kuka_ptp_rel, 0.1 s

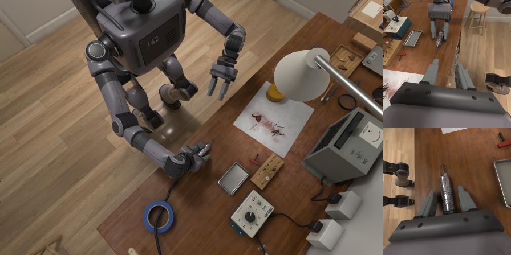R joints 65 23 -27 51 -104 100 -78, 591 -219 24, 2 64 -77, 100 3 6, 52. L joints 63 18 -44 102 70 -76 156, 484 -24 133, 28 -73 -62, -95 -13 -27, 42. Torso joints 211. Camera 738 -443 913, -27 29 -92, 72 69 1

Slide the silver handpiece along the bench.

R: PTP_REL {A1 -0.04, A2 -0.03, A3 -0.04, A4 -0.06, A5 -0.02, A6 -0.08, A7 -0.07}
